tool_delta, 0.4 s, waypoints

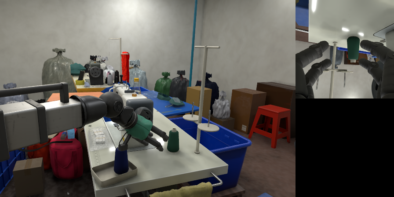R 34 327 703, 55 67 51, -72 6 69, 53, tips 19 -35 147, 18 34 147, -18 34 147, -18 -34 146. Camera 427, 1 24 97, 100 -3 0

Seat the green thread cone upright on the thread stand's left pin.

R427483557471488482501t500500500i500500500m500500500r500499500
